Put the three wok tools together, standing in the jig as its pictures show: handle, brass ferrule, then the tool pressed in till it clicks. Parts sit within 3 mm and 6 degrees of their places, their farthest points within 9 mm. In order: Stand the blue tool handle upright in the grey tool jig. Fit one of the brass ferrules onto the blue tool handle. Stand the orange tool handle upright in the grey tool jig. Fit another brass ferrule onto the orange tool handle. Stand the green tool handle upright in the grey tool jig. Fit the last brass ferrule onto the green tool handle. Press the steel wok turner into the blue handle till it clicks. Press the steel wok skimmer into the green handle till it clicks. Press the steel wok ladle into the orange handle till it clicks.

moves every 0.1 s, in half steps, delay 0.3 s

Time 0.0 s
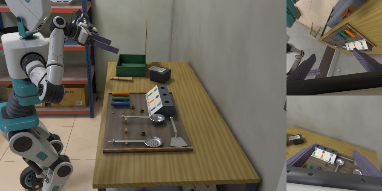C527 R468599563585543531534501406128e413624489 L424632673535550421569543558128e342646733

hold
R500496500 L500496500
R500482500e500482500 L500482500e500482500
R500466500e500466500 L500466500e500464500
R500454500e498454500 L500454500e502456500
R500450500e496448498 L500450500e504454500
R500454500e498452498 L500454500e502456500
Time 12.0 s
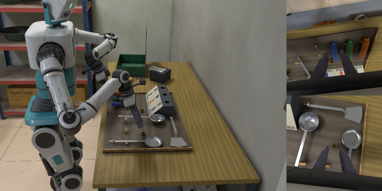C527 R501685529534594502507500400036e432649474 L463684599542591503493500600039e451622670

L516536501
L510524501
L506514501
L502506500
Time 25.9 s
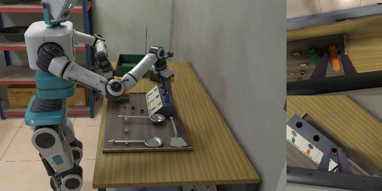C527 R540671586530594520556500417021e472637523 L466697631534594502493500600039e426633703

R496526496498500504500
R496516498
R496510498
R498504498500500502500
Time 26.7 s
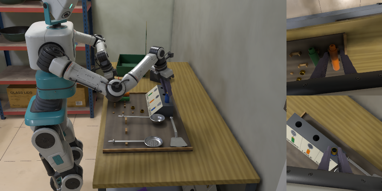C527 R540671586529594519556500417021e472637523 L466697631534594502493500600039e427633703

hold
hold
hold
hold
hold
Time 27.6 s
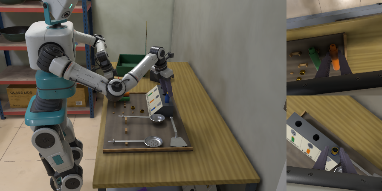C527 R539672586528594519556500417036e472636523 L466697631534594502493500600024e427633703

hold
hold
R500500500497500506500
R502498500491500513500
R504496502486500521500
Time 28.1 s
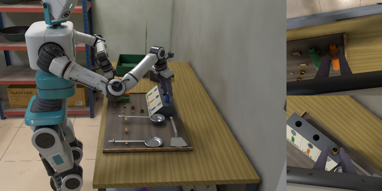C527 R539671586528594519556500417036e472636523 L466697631534594502493500600024e427633703

R504494502482500526500
R502494502482500526500
R502496500484500524500
R504496500488500519500
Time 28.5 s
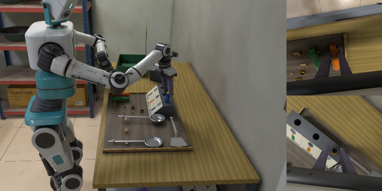C527 R540671586516598511556500417036e475630530 L466697631534594502493500600024e427633703

R502498500491500513500
R500500498493500507500
hold
R502500498
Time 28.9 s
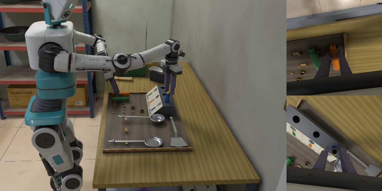C527 R540670587499600500556501417036e477615547 L466697631534594502493500600024e427633703

hold
R500502500500502500464
R500500500
hold
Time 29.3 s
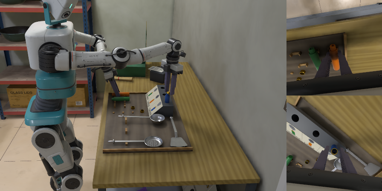C527 R540670586497600498556500417036e476609553 L466697631534594502493500600024e426633703

hold
hold
hold
hold
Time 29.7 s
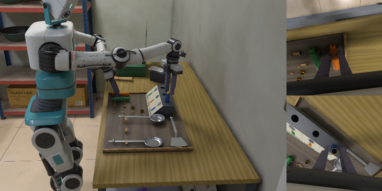C527 R540670586497600498556500417026e476609553 L466697631534594502493500600024e426633703

hold
R502500500502498498500
R502498500505498493500
R500496498511500485500
R498494498514500481500
R496492498516500478500
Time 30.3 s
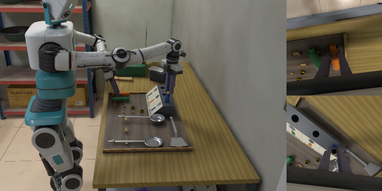C527 R540669587498600498556500417021e476610552 L466697631534594502493500600024e426633703

R498490500518500474500
R498492500519500470500
R498490498521500470500e474560432
R498490498521498472500e468558439
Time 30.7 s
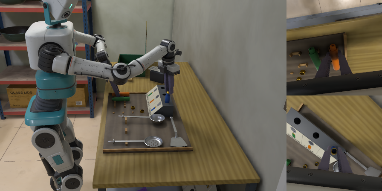C527 R540668586512599508556500417021e477624535 L466697631534594502493500600024e426633703

R498492500519498472500
R496494500519500472500
R498494500518500474500
R498494500514500479500
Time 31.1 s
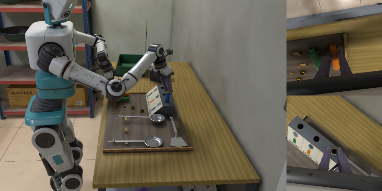C527 R540667585534591523556500417021e471637519 L466697631534594502493500600024e426633703

R498496500510498483500
R500498500507498489500
R500500500
hold
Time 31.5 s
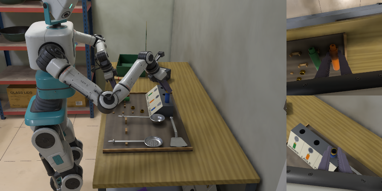C527 R539665585552578535556500417021e463647507 L466697631534594502493500600024e427633703

hold
R502504500502500496500
R502508500505500493500
R500512500505500493500
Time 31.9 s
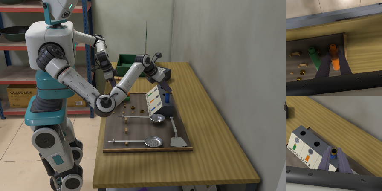C527 R539665585554576537557500418021e462647506 L466697631534594502493500600024e427633703

R500512500
R500516500500500500500
R500522500
R500532498496500504500
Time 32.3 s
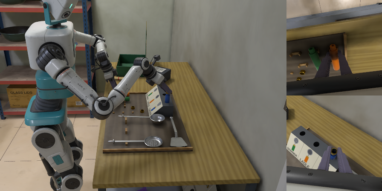C527 R539667585557572539557500418021e460650505 L466697631534594502493500600024e427633703

R500540498
R498544498495502507500
R498540498495502509500
R498540498
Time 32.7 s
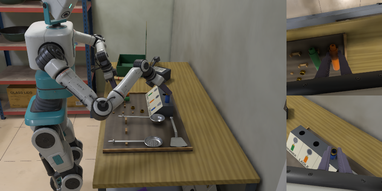C527 R539669586557572539557500418021e459650504 L466697631534594502493500600024e426633703

R498542498
hold
R498540498
R498530498497500506500
R498520498
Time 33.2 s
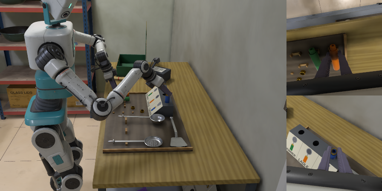C527 R539670586558572539556500417021e459651505 L466697631534594502493500600024e426633703

R500510498498500504500
R500504498
R500502498498500502500
hold
R498502500
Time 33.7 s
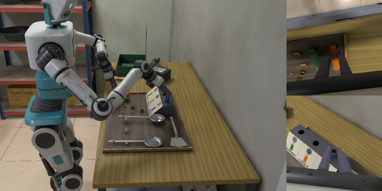C527 R539670586557572539556500417021e459651505 L466697631534594502493500600024e427633703

hold
R500502500500500500515
hold
hold
hold
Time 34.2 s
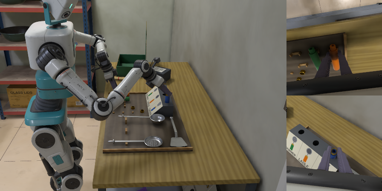C527 R539670585557573539556500417021e459651505 L466697631534594502493500600024e427633703

hold
hold
hold
hold
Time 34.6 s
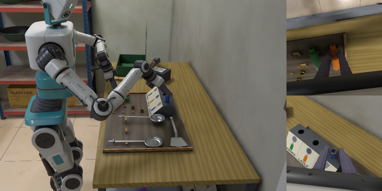C527 R539671585557573538556500417036e459651504 L466697631534594502493500600024e427633703

hold
hold
hold
hold
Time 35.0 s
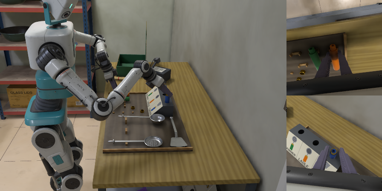C527 R539671585557573538556500417036e459651505 L466697631534594502493500600024e427633703

hold
R498500500 L500498500
R494492497 L500490500
R487484491 L500478500500498500500
R473478486498498502500 L504464498496494502500
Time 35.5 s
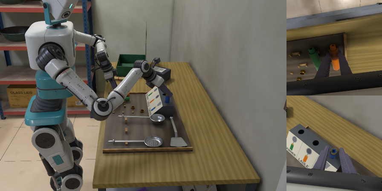C527 R539670585557573539556500417036e459651505 L466697631534594502493500600024e427633703

R457478486494496505500 L510458495490490505500
R431486492491492509500 L515462493483484508500
R408500503489488515500 L519468490477478510500
R398518509488486517500 L523472490475476512500
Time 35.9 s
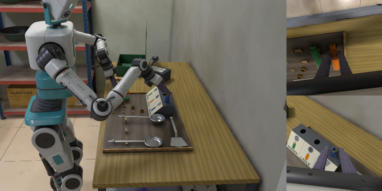C527 R536667584556573539557500418036e458650502 L467692631533594502491501600024e427631703

R397532516485486515500 L525474488475476512500
R399542519485488515500 L529476485475476512500
R402546523487488515500e492522521 L531476485475476510500
R410552524487486515500 L535476487475476510500
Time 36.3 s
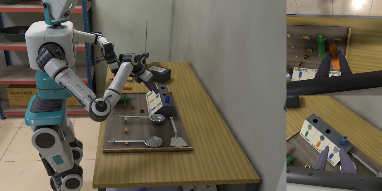C527 R515668584545582536564498423036e457650500 L472684628525596489473518595024e426629705

R422554525487486515500 L537478487475476510500
R446548521489490513500 L537478485475476510500
R469538515491492511500 L537478483477476512500
R487526507495494507500 L539478482477476512500
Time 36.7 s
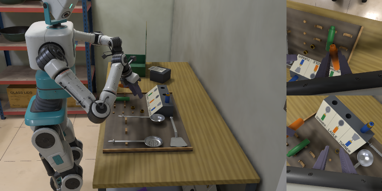C527 R496677588534588532571498429036e456653503 L478679626520595476456530585024e426629705

R496514504498498504500 L541480484475476510500
L543480484475476510500
L543480486475476510500
L543482484475476510500
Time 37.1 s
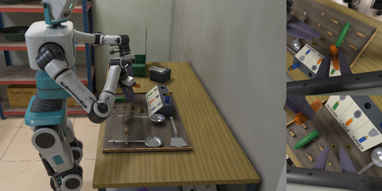C527 R488685591526593527575499434036e456656507 L486674622517591462438540568024e427630703

L543482484475476512500
L543482484475476512500
L545482486477476510500
L545482486477476510500
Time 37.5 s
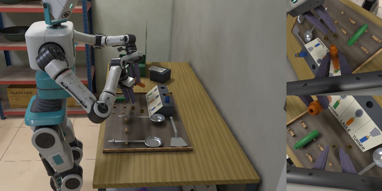C527 R488686592525593527575499434036e456656507 L496670619518583448424545547024e428632701

L545484484475476512500
L545484486475476512500
L545486486475476512500
L545486486475476510500
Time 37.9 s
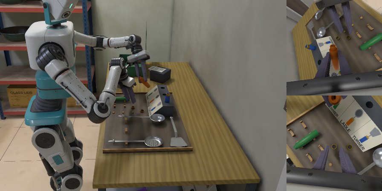C527 R488686592525593527575499434036e456656507 L507666615522573435412543520024e431635697

L545486486475476510500
L543488488475474512500
L543490488475474512500
L543492488477476510500
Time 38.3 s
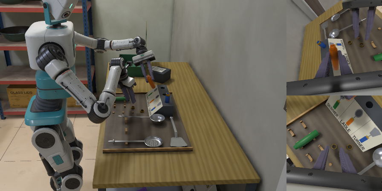C527 R488686592525593527575499434036e456656507 L516663612527563427407537498024e432638694

L541492488477476510500
L539494490475476512500
L537498492475476512500
L533502493475476510500
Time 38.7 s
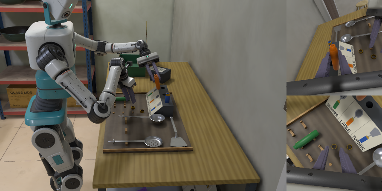C527 R488686592525593527575499434036e456656507 L525661609536552422407526474024e433641690

L528502493477478510500
L520508496481482510500
L516510499487486507500
L508512499492492503500
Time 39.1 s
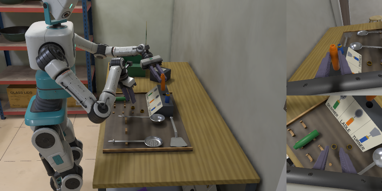C527 R488686592525593527575499434036e456656507 L534660607546540421412511454024e433645686

L502508500
L500506500
hold
hold
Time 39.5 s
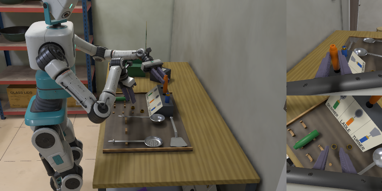C527 R488686592525593527575499434036e456656507 L537663607553534422417500444024e431649684

hold
R502508502498498500500 L498502498500500502500
R505518506498498502500 L498506498500500504500
R509532509498500502500 L500512500
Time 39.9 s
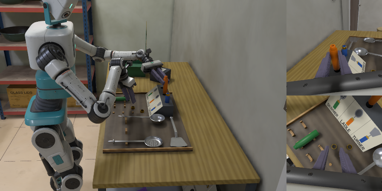C527 R488686592525593527575499434036e456656507 L537664607553534422417501444024e431649684

R511542511498500502500 L500516500
R509540511498500502500 L500522500
R507534511 L500526500
R507524507 L498534500
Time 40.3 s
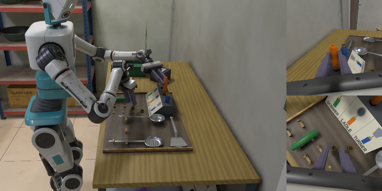C527 R489693593523594526576500434036e455657509 L537666606552535422417499444024e431649684

R504514504 L500536500
L500538500
L500534500
L500528500
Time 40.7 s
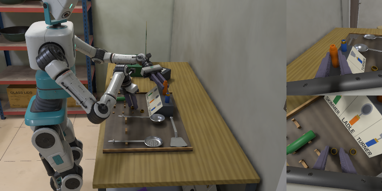C527 R491698595522594525576500434036e454658510 L537672607552535422417499444024e430651682

L500518500
L500508500
hold
hold
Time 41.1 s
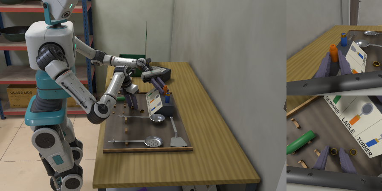C527 R491698595523594525576500434036e454658510 L537679607552535422417499444024e430654680

R500500500500500500464 L500502500500500500515
hold
hold
hold
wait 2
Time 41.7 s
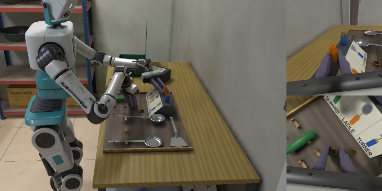C527 R491698595523594525575500434022e454658510 L537679607552535422417499444032e430654679

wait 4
L495496509
L486490517
L475484528504504500500
L467482535510508497500
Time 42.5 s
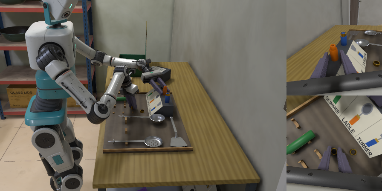C527 R491698595523594525575500434021e454658510 L537679607552535422417499444039e430654679

L464486527515514491500
L463494515521520488500
L463496508525524488500
L460498506527524487500
